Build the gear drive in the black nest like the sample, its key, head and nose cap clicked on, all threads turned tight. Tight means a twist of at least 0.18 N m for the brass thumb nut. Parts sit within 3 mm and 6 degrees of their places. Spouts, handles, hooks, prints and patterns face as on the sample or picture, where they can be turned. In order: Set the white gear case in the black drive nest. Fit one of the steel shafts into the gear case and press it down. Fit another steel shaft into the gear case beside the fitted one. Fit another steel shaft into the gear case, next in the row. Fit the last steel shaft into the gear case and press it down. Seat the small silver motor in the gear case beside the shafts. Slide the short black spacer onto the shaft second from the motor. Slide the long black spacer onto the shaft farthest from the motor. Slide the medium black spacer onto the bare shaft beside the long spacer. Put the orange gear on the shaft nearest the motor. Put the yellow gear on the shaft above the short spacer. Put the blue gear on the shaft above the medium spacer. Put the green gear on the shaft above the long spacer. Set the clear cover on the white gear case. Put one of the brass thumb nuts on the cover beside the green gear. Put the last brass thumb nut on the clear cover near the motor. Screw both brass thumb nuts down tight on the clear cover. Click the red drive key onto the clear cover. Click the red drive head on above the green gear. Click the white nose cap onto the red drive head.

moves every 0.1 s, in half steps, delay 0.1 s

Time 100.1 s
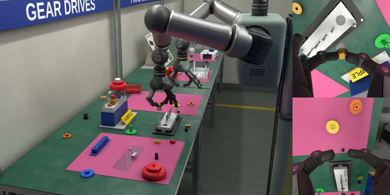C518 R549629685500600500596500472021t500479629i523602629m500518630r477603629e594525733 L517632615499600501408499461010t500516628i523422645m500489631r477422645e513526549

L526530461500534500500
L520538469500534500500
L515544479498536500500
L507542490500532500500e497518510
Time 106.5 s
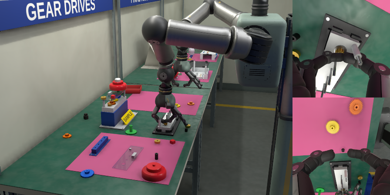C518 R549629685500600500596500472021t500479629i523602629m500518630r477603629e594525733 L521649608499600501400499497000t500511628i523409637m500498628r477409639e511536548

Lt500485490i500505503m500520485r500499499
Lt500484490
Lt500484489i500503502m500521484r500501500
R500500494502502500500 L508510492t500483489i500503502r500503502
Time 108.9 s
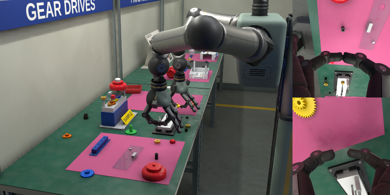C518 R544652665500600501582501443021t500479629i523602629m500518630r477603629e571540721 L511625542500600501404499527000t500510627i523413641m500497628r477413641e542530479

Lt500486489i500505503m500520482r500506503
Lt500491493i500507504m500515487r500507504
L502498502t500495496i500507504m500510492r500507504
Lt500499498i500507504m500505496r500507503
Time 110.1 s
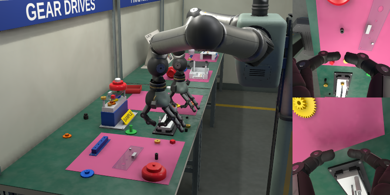C518 R544652665500600500581500442021t500479629i523602629m500518630r477603629e571540721 L511624542499600501404499527005t500514629i523400631m500491631r477400631e541529480

R522500461500532500500 Lt500497500m500502500
R522500457500534500500 Lt500497500m500502500
R524500457500534500500 Lt500497500m500502500
R524500459500534500500 Lt500497501
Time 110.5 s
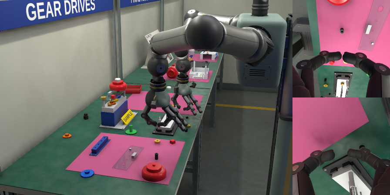C518 R548652656500600501564500423021t500479629i523602629m500518630r477603629e566543716 L511624542499600501404499527000t500511629i523398629m500494631r477398630e541529480

R524500459498534500500 Lt500497501
R522502459498534500500 Lt500496500m500501500
R518502469500526500500 Lt500493495i500502502m500513492r500502502
R509500488500512500500 L502498502t500490492i500506505m500519487r500506505
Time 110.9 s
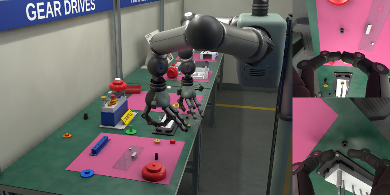C518 R552652647500600500544500410021t500479629i523602629m500518630r477603629e561546711 L511624542499600501404499527000t500508629i523398629m500494631r477398630e541529480

R504498498 Lt500495495m500512492
Lt500499499i500506505m500505497r500506505
Lt500501499i500506505m500502498r500506505
Li500507505r500507505
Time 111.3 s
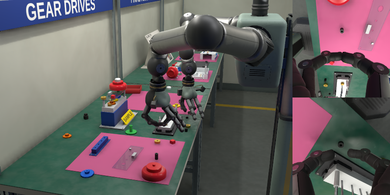C518 R553652647500600500543500410021t500479629i523602629m500518630r477603629e561546710 L511624542499600501404499527000t500509628i523405635m500496630r477405635e541529480

R502502502 Li500506504r500503502
R502514502 Li500503502m500502499r500499499
R502528502 Li500502501r500499499
R502534500 Li500501500
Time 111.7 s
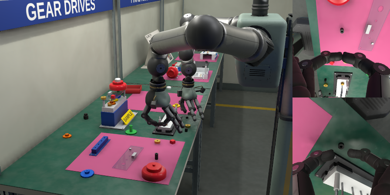C518 R553656647500600500543500410021t500479629i523602629m500518630r477603629e560548710 L511624542499600501404499527000t500510628i523410639m500495630r477407637e541529480

R502530500500500500500 Li500500499r500501501
R502516500e494506494 Li500499499r500502501
R502504502 Li500498499r500501501
Lt500499500r500500499
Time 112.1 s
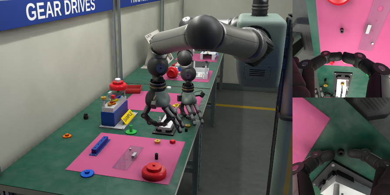C518 R553660647500600500543500410021t500479629i523602629m500518630r477603629e559550709 L511624542499600501404499527000t500510628i523410638m500495630r477409639e541529480

Lr500500499
Rt500502500m500499500 L502502502r500499499
Rt500505500m500495500 L502526500500490500500t500502500i500497498m500497500r500496498
L500554498500478500500t500508501i500492494m500489501r500492494
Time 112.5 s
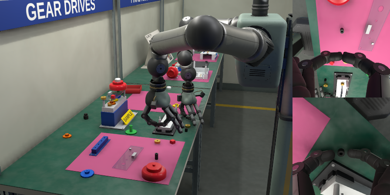C518 R553660647500600500543500410019t500481629i523602629m500518630r477603629e560550709 L511627542499600501403499524000t500510628i523409638m500495630r477407637e541530480

R502500500 L498578496500472500500t500512502i500490492m500485501r500490492e478546507
Rt500503500m500495500 L498588494500472500500t500511500i500491493m500487500e480562503
Rt500503500 L500580494500472500500t500507500e486562501
Rm500496500 L500560496500476502500e492546500
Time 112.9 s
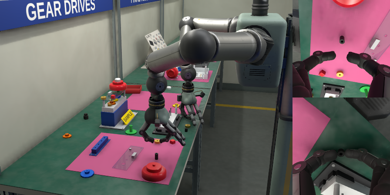C518 R553660647500600500543500410010t500484629i523602629m500513630r477603629e559550709 L510645541500600500400500503023t500521629i523398629m500481631r477398630e537542481

Rt500499500m500499500r500500501 L502532498500484502500t500501500m500499500
Rt500501499i500498502m500496498r500497503 L504508502
Ri500495504r500494505 Lt500499500m500501500
Rt500503499i500494505m500495498r500494505
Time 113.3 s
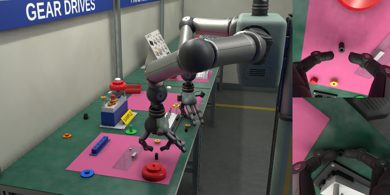C518 R553660647500600500543500410009t500484628i523601630m500511630r477601631e559550709 L510649541499600500400499496024t500522629i523397629m500480631r477398629e537545481

Ri500494505r500494505
Ri500494505r500494505
R502492502t500503499i500493505r500494505
R502484502502498500500i500493504r500494505
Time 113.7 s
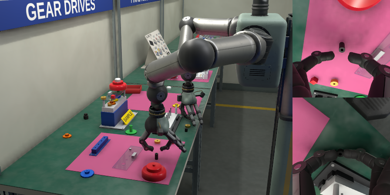C518 R553659647500600500543500410008t500485629i523593636m500511630r477598634e560550710 L510649541499600500400499496023t500521629i523397629m500480630r477398629e537545481

R500468500502490500500i500493504m500496498r500494505
R500450498500482500500i500493504r500494504
R494430492500478500500t500503498r500497502
R485418483500476500500
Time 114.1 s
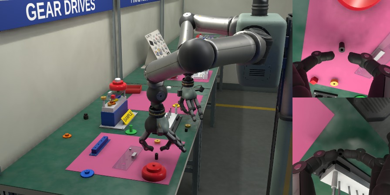C518 R552649646500600500553500415008t500485629i523585641m500511630r477589640e560542709 L510649541499600500400499496023t500521629i523397629m500481630r477398629e537545481

R468422468500476500500i500497502
R451438450500478500500e478450453
R439462439500478500500 L500498500
R433486433500478498500
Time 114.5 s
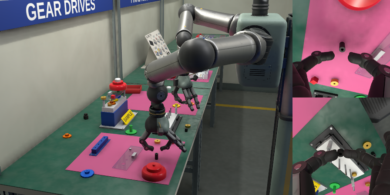C518 R541635636500600500567500426008t500485628i523583643m500511630r477588641e556532700 L510649541499600500400499496023t500521629i523397629m500481630r477398629e537545481

R435500433500478500500
R443508443500478500500
R458518458500478500500
R473526473498478502500
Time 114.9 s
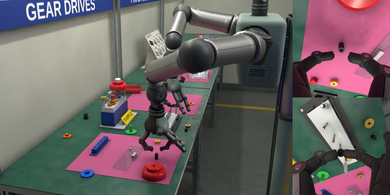C518 R528637623502600501579499439008t500485628i523582643m500511630r477588641e549534685 L510649540499600500400499496023t500521629i523397629m500481630r477398629e537544481

R490518491498486502500
hold
hold
hold
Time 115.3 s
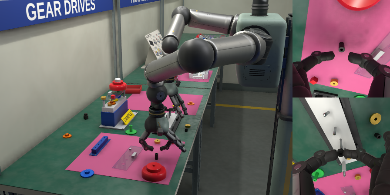C518 R526640622501600500583499444008t500485628i523582643m500511630r477588641e548535684 L510649541499600500400499496023t500521629i523397629m500481630r477398629e537544481

hold
hold
R504504500502500504500
R504508502506500506500
R504510502
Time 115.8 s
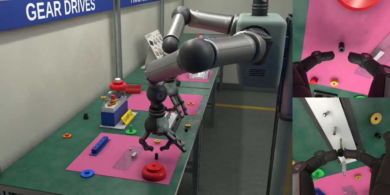C518 R526641622499600502583502444008t500485628i523582643m500511630r477588641e547536682 L510649541499600500400499496023t500521629i523397629m500481630r477398629e537545481

R502508502502502502500
R502508502
R504508502
R504504500
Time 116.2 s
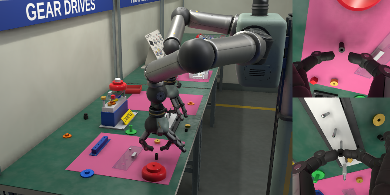C518 R526643622498600504582504443008t500485628i523582643m500511630r477588641e547537682 L510649540499600500400499496023t500521629i523397629m500481630r477398629e537545481

hold
hold
hold
hold
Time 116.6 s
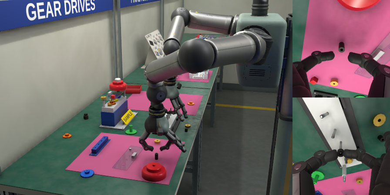C518 R526643622498600504582504443008t500485628i523582643m500511630r477588641e547537681 L510649540499600500400499496023t500521629i523397629m500481630r477398629e537545481

hold
R502498504
hold
hold
hold
